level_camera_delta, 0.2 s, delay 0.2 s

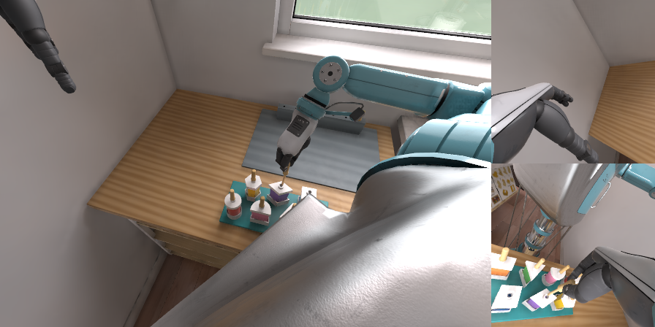R 107 442 318, -1 100 -1, -71 -2 -70, 0, tips 15 36 124, 16 58 125, 7 45 63. L -265 160 288, 0 100 0, 64 0 -77, 96, tips 15 12 123, 21 -106 124, 4 -106 125. Base. Head -40 54. Camera 659, 0 81 59, 100 0 0

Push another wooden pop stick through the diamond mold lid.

R498518503500500501499t501508497i502492497m500499501 L500500500 B500500500 E501499
